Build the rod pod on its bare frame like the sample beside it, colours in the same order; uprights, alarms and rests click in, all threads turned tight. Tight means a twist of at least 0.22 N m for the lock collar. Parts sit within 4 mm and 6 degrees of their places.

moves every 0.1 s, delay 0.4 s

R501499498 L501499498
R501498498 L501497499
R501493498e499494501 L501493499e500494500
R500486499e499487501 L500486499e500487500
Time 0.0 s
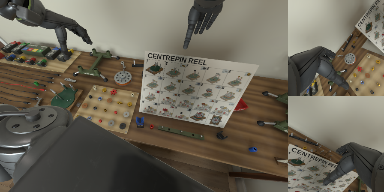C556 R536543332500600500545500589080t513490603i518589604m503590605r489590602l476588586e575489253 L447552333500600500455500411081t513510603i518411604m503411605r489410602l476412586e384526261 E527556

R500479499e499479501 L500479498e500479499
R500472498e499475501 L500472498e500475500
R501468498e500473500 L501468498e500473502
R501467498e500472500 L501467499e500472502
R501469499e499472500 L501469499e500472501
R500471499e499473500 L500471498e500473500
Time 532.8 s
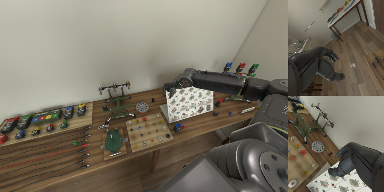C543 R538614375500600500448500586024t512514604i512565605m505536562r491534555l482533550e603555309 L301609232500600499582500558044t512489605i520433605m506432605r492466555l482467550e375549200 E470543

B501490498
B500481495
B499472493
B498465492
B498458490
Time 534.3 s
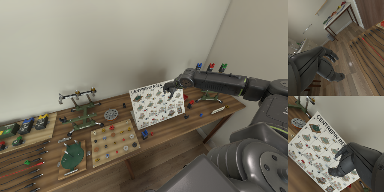C543 R538614375500600500448500586024t512514604i512565605m505536562r491534555l482533550e603556305 L302609232501600499582500558044t512489605i520433605m506432605r492466555l482467550e376549195 E470543

B496433483
B497437485
B497441486
B497446487
B498451488
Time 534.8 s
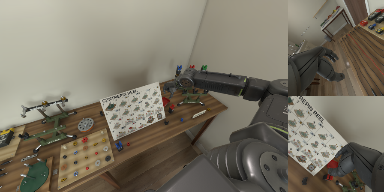C543 R538614374500600500448500586024t512514604i512565605m505536562r491534555l482533550e603555305 L302609231500600499582500558044t512489605i520433605m506432605r492466555l482467550e375549194 E470543

B498457490
B499464491
B499472493
B499480495
B499488497
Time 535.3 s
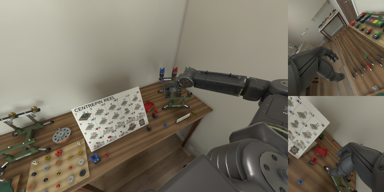C543 R538614374500600500448500586024t512514604i512565605m505536562r491534555l482533550e603556305 L301609231500600499582501558044t512489605i520433605m506432605r492466555l482467550e376549195 E470543

hold
hold
hold
hold
hold
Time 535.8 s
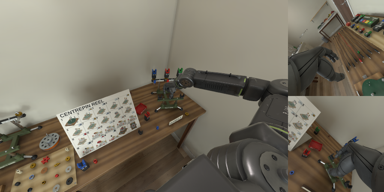C543 R538614374500600499448500586024t512514604i512565605m505536562r491534555l482533550e605555306 L301609231500600499582501558044t512489605i520433605m506432605r492466555l482467550e377549197 E470543

hold
R512510502500507500500
R522521504500515500500
R535535507500525500500
R545545509500532500500
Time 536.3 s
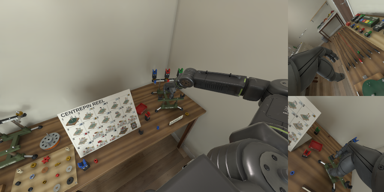C543 R538614375500600500448500586024t512514604i512565605m505536562r491534555l482533550e607555306 L302609232501600499582500558044t512489605i520433605m506432605r492466555l482467550e378549197 E470543

R551550511501537500500
R554553512501539500500
R554554512501539500500
R555554512501539500500
R554554511501539499500
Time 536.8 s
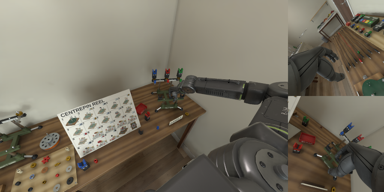C543 R549626377500600499474501597024t512514604i512565605m505536562r491534555l482533550e607557305 L302609232501600499582500558044t512489605i520433605m506432605r492466555l482467550e378549197 E470543

R554554512501539499500
R554554512500539499500
R552554511500537499500
R542549509501531499500
R531542506501523499500
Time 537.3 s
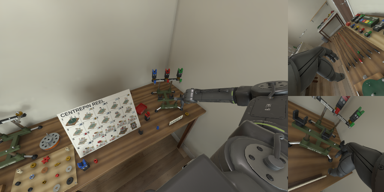C543 R571648383499600499529501596024t512514604i512565605m505536562r491534555l482533550e603559310 L302609232500600499582500558044t512489605i520433605m506432605r492466555l482467550e378549197 E470543

R517527503501514500500
R508514501
hold
hold
hold
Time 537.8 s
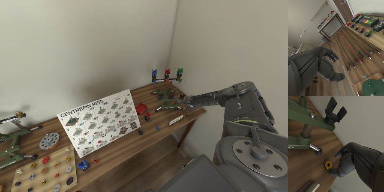C543 R589668387500600500567501574024t512514604i512565605m505536562r491534555l482533550e591568320 L302609231500600499582500558044t512489605i520433605m506432605r492466555l482467550e378549197 E470543

hold
hold
hold
R500500500
hold
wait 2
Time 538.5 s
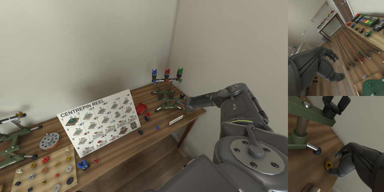C543 R590671387500600500570500572024t512514604i512565605m505536562r491534555l482533550e588571321 L302609231500600499582500558044t512489605i520433605m506432605r492466555l482467550e378549197 E470543

R500509498
R500517497500500499500
R500522497
R500519498
R500512499
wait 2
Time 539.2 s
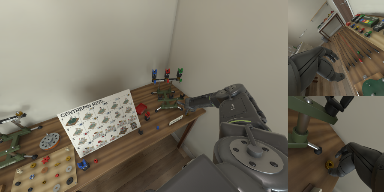C543 R590673387500600500570500571024t512514604i512565605m505536562r491534555l482533550e587572322 L302609231500600499582500558044t512489605i520433605m506432605r492466555l482467550e378549197 E470543

hold
Rt500503500i500498500
R500500499t500506500i500495500
hold
Rt500505500i500496500
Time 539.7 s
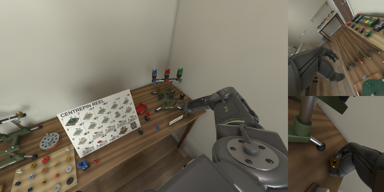C543 R590678387500600500570500572024t512514604i512565605m505536562r491534555l482533550e584576323 L302609231500600499582500558044t512489605i520433605m506432605r492466555l482467550e378549197 E470543

Rt500504500i500496500
Rt500504500i500496500
Rt500505500i500496500
Rt500501500i501500500
Rt501506499i501495499m500500499
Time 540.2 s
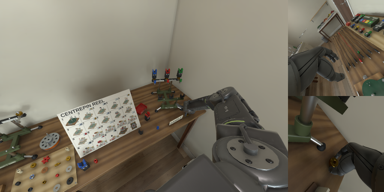C543 R590678387500600500570500572016t512519605i512560605m506536562r491534555l482533550e584576323 L302609232500600499582500558044t512489605i520433605m506432605r492466555l482467550e378549197 E470543

Rt501511497i501490497m500500498r500500498l500500498
Rt501514496i501487496m500500497l501500498
Rm500500497r500500498
Rt501514496i502488497m500500497r500500498l501500498
Rm500500497r500500498
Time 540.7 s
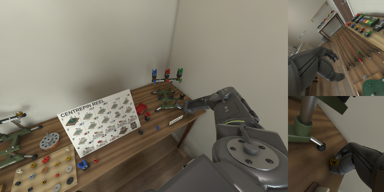C543 R590678387500600500570500572013t513521605i513558605m506536562r491534555l482533550e584576323 L302609232500600499582500558044t512489605i520433605m506432605r492466555l482467550e378549197 E470543

Rr500500498l500500498
Rt501513497i502487497m500500497r500500498l500500498
hold
R497492500500497500500m500500498r500500498l500501498
R490479501500492500500
R479461502500483500500m500501498r500501498
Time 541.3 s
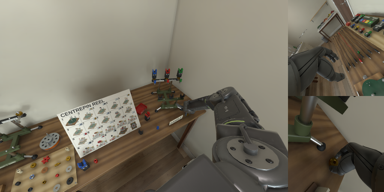C543 R590678387500600500570500572012t513522604i513557605m506536557r492534552l482533546e584576323 L302609232500600499582500558044t512489605i520433605m506432605r492466555l482467550e378549197 E470543

R466446503500473500500
R454437502500464501500
R446435499500459501500t502513496r500501499l500501499
R441439491500456501500
R439447482500455500500
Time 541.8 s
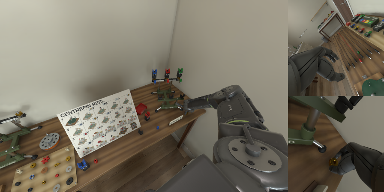C543 R587673387501600500564500577012t512522604i513557605m506537554r492534549l482534544e587572321 L302609231500600499582500558044t512489605i520433605m506432605r492466555l482467550e378549197 E470543

R437456472500455501500
R437464464500455501500
R436470457500455501500
R435476451499455501500
R438481450499458501500
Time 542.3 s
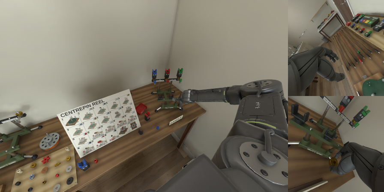C543 R566649386501600500514500599012t513522604i513557605m506537553r492536548l482535543e600561314 L302609232500600499582500558044t512489605i520433605m506432605r492466555l482467550e378549197 E470543

R446486453499463501500
R460490464500472501500
R477494478
R490498490
hold
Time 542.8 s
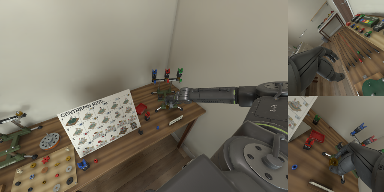C543 R540637369501600500454500589012t513522604i513557605m506537553r492536547l482535543e604558309 L302609232500600499582500558044t512489605i520433605m506432605r492466555l482467550e378549197 E470543

R500500498499499500500
hold
hold
hold
hold
